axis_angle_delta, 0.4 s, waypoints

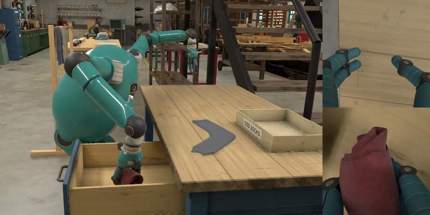R 249 -609 686, -18 19 -97, 72 69 0, 2, tips 0 -18 145, 12 0 146, -12 2 146. L 453 501 932, 14 9 -99, 32 -95 -4, 50, tips 0 34 145, 12 -33 147, -12 -33 146. Base. Camera 484 -1645 1240, -11 96 -25, 99 12 2

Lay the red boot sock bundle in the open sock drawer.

right position: 0.0 0.0 -1.0; rotation: -0.11 0.10 -0.99 0.1; gripper: 0.0; thumb: 0.0 2.5 -1.3; index: 0.0 -2.0 -1.1; middle: 0.0 -1.9 -1.1
left position: 0.0 0.0 0.0; rotation: -0.99 0.00 -0.12 0.2; gripper: 5.2; thumb: 0.0 0.0 0.0; index: 0.0 0.0 0.0; middle: 0.0 0.0 0.1
base: 0.0 0.0 0.0
